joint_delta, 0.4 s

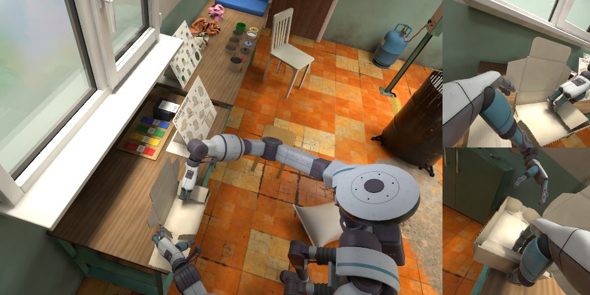R joints 98 31 -52 82 87 -81 -44, 828 -75 44, 0 -1 -100, 9 100 -1, 47, tips 20 18 153, 30 83 155, 5 87 155. L joints 115 66 -85 107 91 -29 50, 794 192 123, -1 -73 -69, -100 3 -2, 119, tips 21 14 152, 30 -129 154, 6 -130 155. Torso joints 268. Base. Camera 629 639 1328, 8 -64 -77, -95 -27 13

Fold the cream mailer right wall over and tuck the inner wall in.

R499500500501499502498485t500509500i500495499m500494498 L349477589428813588228500t500500501i500500500m500499500 B500500500
